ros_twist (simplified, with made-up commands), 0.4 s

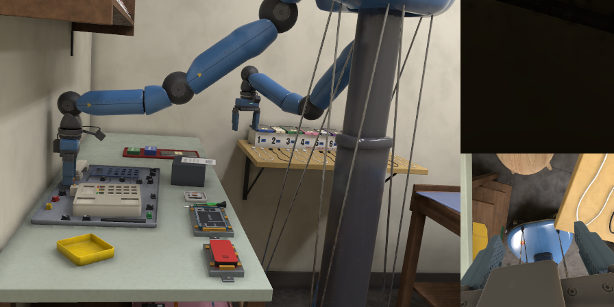R 568 -65 136, 0 0 -100, 0 -100 0, 94. L 373 726 31, 1 0 -100, 93 -37 1, 75. Base. Camera -1040 1138 441, 80 -57 -21, -56 -82 8

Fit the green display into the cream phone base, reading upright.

right_twist: {linear: {x: 0.000, y: 0.000, z: 0.000}, angular: {x: 0.00, y: 0.00, z: 0.00}}
right_gripper: {position: 0.094}
left_twist: {linear: {x: -0.156, y: -0.004, z: 0.099}, angular: {x: 0.00, y: 0.00, z: 0.00}}
left_gripper: {position: 0.069}
cmd_vel: {linear: {x: 0.000, y: 0.000}, angular: {z: 0.000}}
